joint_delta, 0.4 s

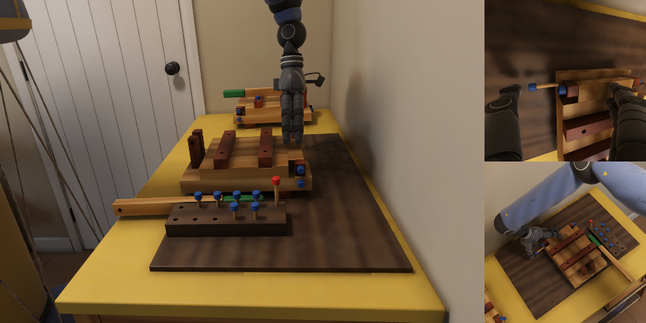R joints 89 10 -131 66 -68 10 -104, 859 -176 97, -10 -29 -95, -29 -91 31, 152, tips 0 -92 177, 15 90 178, -15 90 178. Torso joints 924. Base. Camera 605 -980 394, 12 91 -40, 98 -17 -8

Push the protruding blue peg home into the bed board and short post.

R497510500511510489503500t500500500i500500500m500500500 B500500500
